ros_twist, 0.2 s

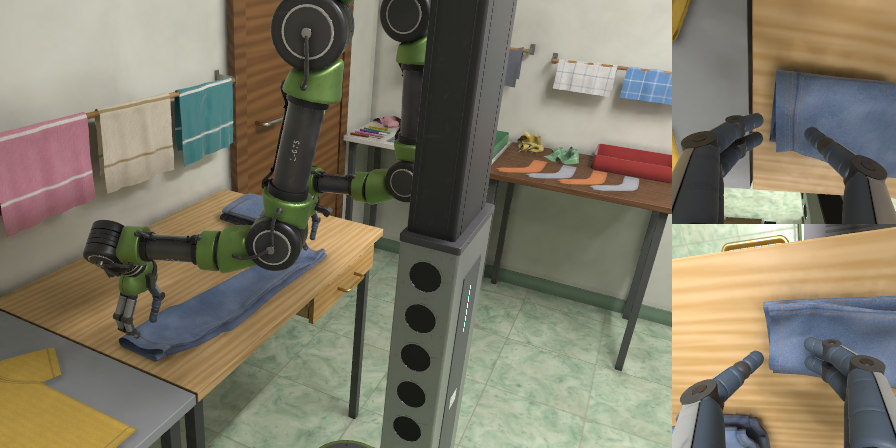R 385 -312 853, 0 -7 -100, 0 100 -7, 44, tips 0 -31 145, 12 30 147, -12 30 147. L 456 285 874, 0 0 -100, 0 -100 0, 45, tips 0 31 145, 12 -31 146, -12 -31 147. Base. Camera -406 1088 1631, 41 -82 -41, -88 -46 5

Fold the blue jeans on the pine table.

right_twist: {linear: {x: -0.004, y: -0.004, z: -0.033}, angular: {x: 0.18, y: 0.03, z: 0.00}}
right_gripper: {position: 0.045}
right_thumb: {thumb_x: 0.000, thumb_y: 0.000, thumb_z: 0.000}
right_index: {index_x: 0.000, index_y: 0.000, index_z: 0.000}
right_middle: {middle_x: 0.000, middle_y: 0.000, middle_z: 0.000}
left_twist: {linear: {x: 0.000, y: 0.000, z: 0.000}, angular: {x: 0.00, y: 0.00, z: 0.00}}
left_gripper: {position: 0.045}
left_thumb: {thumb_x: 0.000, thumb_y: 0.000, thumb_z: 0.000}
left_index: {index_x: 0.000, index_y: 0.000, index_z: 0.000}
left_middle: {middle_x: 0.000, middle_y: 0.000, middle_z: 0.000}
cmd_vel: {linear: {x: 0.000, y: 0.000}, angular: {z: 0.00}}
